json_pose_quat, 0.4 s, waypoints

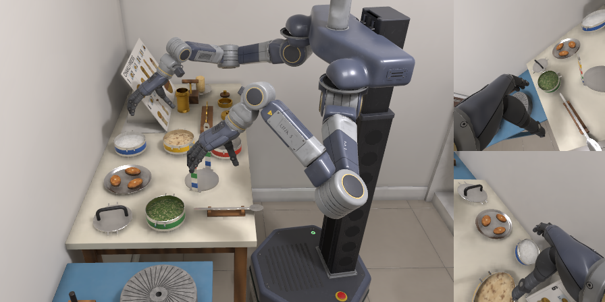R 613 -159 189, 1 0 -100, 98 22 1, 96, tips 15 -27 114, 21 120 114, 4 122 115, -13 124 111, -29 119 90. L 441 259 237, 0 0 -100, -100 9 0, 96, tips 15 12 123, 21 -106 124, 4 -106 125, -13 -107 122, -28 -104 102. Base. Camera 531 1156 883, -12 -82 -56, -99 14 -1
{"right": {"position": [0.613, -0.159, 0.189], "rotation": [0.003, 0.624, 0.781, 0.005], "gripper": 0.096, "thumb": [0.015, -0.027, 0.114], "index": [0.021, 0.120, 0.114], "middle": [0.004, 0.122, 0.115], "ring": [-0.013, 0.124, 0.111], "little": [-0.029, 0.119, 0.090]}, "left": {"position": [0.441, 0.259, 0.237], "rotation": [0.001, -0.676, 0.737, -0.001], "gripper": 0.096, "thumb": [0.015, 0.012, 0.123], "index": [0.021, -0.106, 0.124], "middle": [0.004, -0.106, 0.125], "ring": [-0.013, -0.107, 0.122], "little": [-0.028, -0.104, 0.102]}, "base": [0.000, 0.000, 0.000]}

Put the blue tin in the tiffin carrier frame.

{"right": {"position": [0.686, -0.196, 0.139], "rotation": [0.011, 0.557, 0.830, 0.016], "thumb": [0.015, -0.029, 0.114], "index": [0.021, 0.122, 0.114], "middle": [0.004, 0.123, 0.115], "ring": [-0.013, 0.123, 0.111], "little": [-0.028, 0.119, 0.091]}, "left": {"position": [0.441, 0.259, 0.236]}}
